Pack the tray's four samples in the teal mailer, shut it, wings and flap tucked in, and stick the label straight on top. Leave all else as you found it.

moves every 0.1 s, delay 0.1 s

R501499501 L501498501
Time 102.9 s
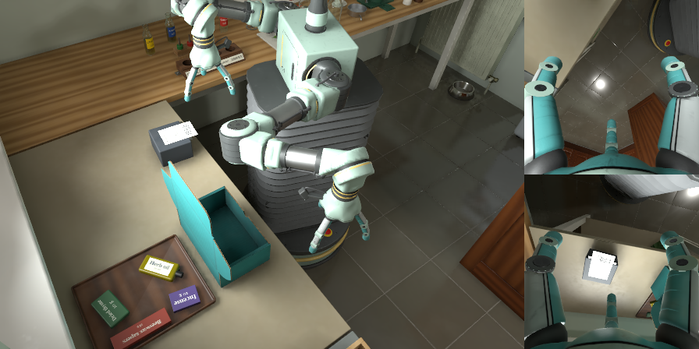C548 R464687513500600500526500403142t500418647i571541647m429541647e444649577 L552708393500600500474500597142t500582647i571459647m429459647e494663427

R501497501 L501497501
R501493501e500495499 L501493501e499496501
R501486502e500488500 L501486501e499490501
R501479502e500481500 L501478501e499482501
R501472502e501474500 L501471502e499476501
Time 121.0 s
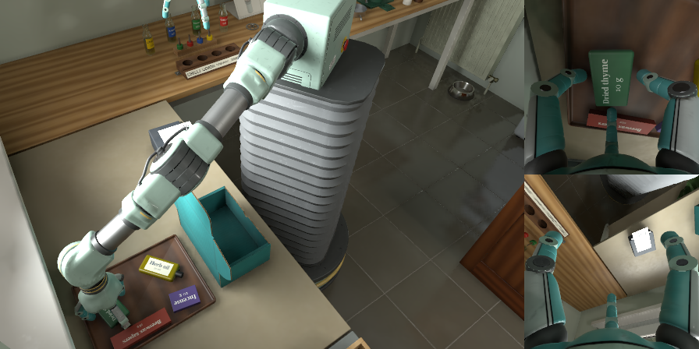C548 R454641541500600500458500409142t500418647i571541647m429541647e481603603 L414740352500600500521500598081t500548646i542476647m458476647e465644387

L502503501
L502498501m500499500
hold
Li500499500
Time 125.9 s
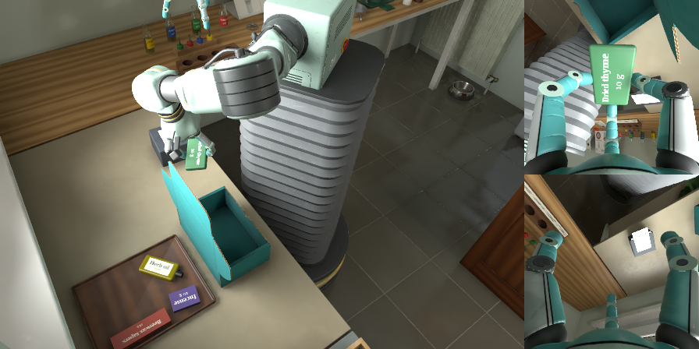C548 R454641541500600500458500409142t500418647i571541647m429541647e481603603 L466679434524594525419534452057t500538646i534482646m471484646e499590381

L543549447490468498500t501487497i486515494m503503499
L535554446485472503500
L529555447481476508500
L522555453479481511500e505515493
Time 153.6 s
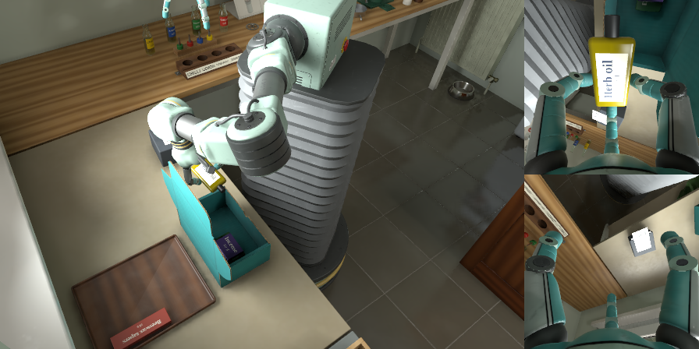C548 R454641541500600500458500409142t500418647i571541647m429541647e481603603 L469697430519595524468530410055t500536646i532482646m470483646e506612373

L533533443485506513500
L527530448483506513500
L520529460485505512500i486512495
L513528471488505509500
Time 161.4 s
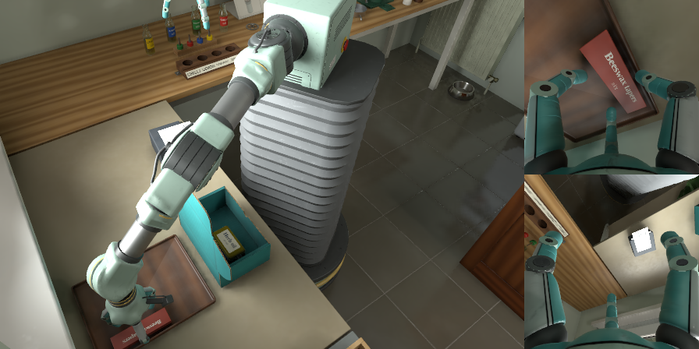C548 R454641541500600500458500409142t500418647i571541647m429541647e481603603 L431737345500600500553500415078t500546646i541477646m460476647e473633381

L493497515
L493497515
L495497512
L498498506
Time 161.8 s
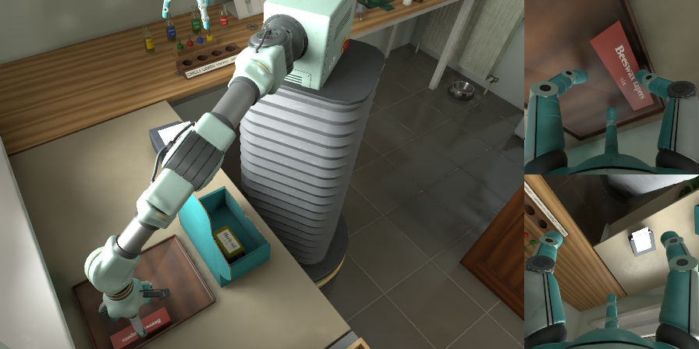C548 R454641541500600500458500409142t500418647i571541647m429541647e481603603 L429737349500600500553500415078t500547646i541477646m460476647e473632380

L502498500
L505498497
L505497496
hold
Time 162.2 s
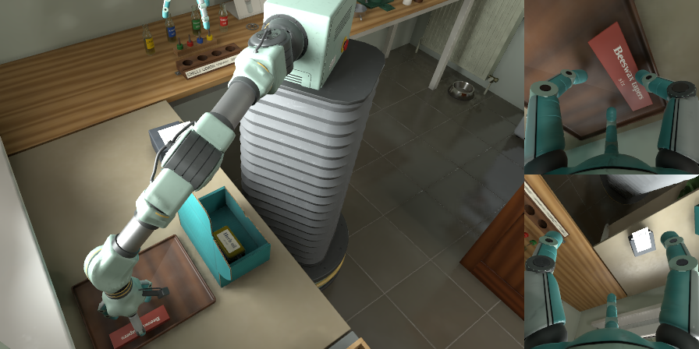C548 R454641541500600500458500409142t500418647i571541647m429541647e481603603 L429737349500600500553500415078t500547646i541477646m460476647e473632381

hold
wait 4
L503497502
hold
Le497498501
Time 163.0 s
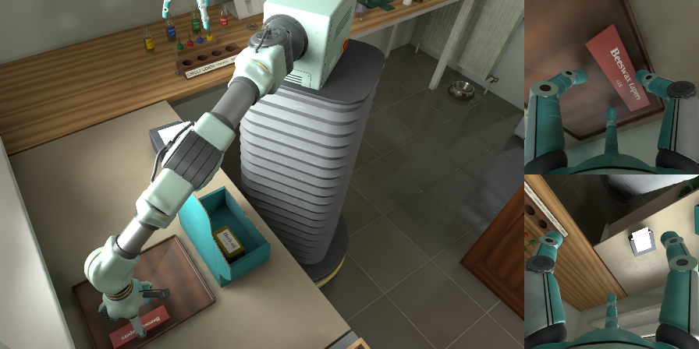C548 R454641541500600500458500409142t500418647i571541647m429541647e481603603 L429737348500600500553500415078t500547646i541477646m460476647e473632381

L502497502
hold
hold
hold
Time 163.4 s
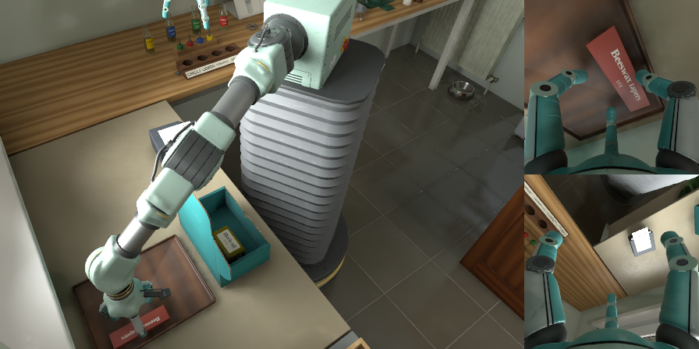C548 R454641541500600500458500409142t500418647i571541647m429541647e481602603 L430737348500600500553500415078t500547646i541477646m460476647e473632380

hold
L501499501
L501501500
L500503500
L501504500
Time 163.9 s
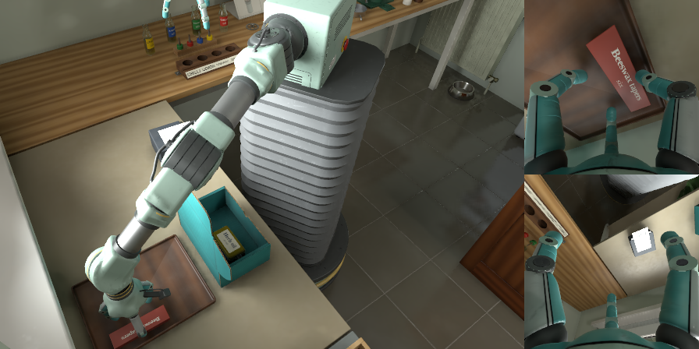C548 R454641541500600500458500409142t500418647i571541647m429541647e481602603 L429737348500600500553500415078t500547646i541477646m460476647e473632381

L501504501
L501496502
hold
hold
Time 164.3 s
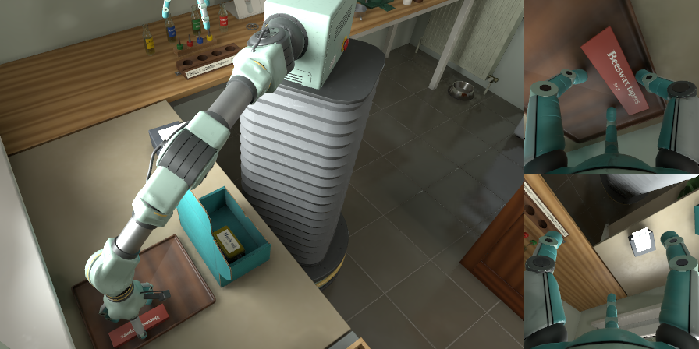C548 R454641541500600500458500409142t500418647i571541647m429541647e481602603 L429739348500600500553500415078t500547646i541477646m460476647e470633382

hold
hold
hold
Lt500494500i495503500m505503500
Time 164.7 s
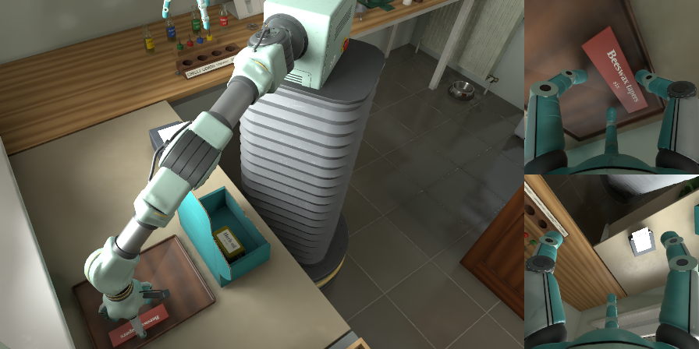C548 R454641541500600500458500409142t500418647i571541647m429541647e481602603 L429738348500600500553500415078t500547646i541477646m460476647e472632381

Lt500488500i490506500m510506500
Lt500488500i490506500m510506500
Lt500488500i490506500m510506500
Lt500488500i490506500m511506500
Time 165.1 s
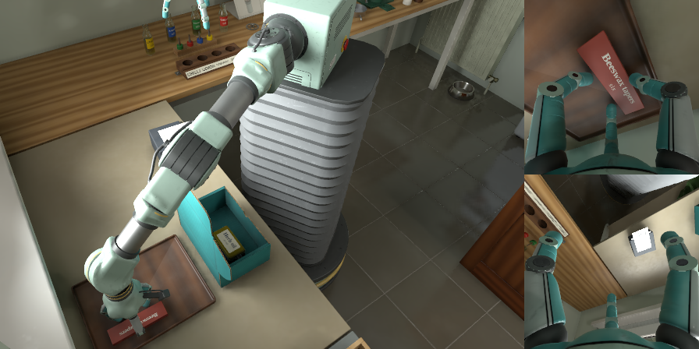C548 R454641541500600500458500409142t500418647i571541647m429541647e481602603 L429738348500600500553500415057t500536646i532482646m468481647e472632381

Lt500489500i490505500m511506500
Lt500499499i499501499m502501499
Lt500493497i492506497m508506496
Lt500494498i493506497m507506496
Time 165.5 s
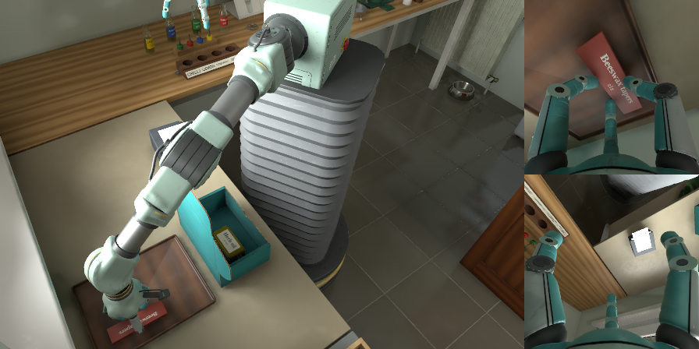C548 R454641541500600500458500409142t500418647i571541647m429541647e481602603 L429737348500600500553500415042t500528646i525484646m476484647e472632381

Lt500493498i492506497m508506497
Lt500493498i492506497m507507497
Lt500492498i493507497m507507497
Lt500491497i493507497m507508496
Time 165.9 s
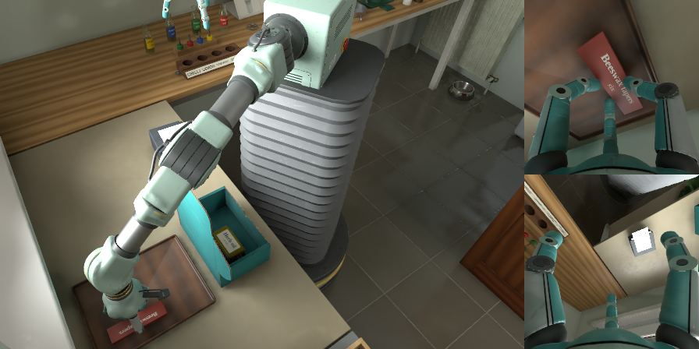C548 R454641541500600500458500409142t500418647i571541647m429541647e481602603 L429737348500600500553499415035t500528646i520485645m481485645e472632381

Lt500490496i493508496m507508496
Lt500489496i493508496m507509496
L501498501t500488496i493509496m508509496
hold
hold
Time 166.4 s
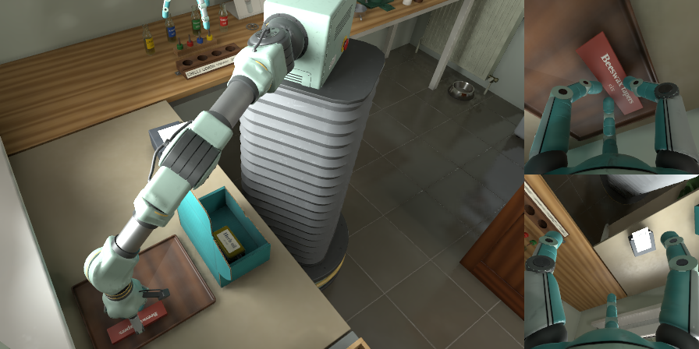C548 R454641541500600500458500409142t500418647i571541647m429541647e481602603 L429737348500600499553499415031t500528646i516485644m485485644e472632381

hold
L502498501i495507497m505507497
Lt500491497i500504499m500504499
Lt500500499i508499502m491499502
Lt500506500i514495503m485495503
Lt500507501i515495504m483495504
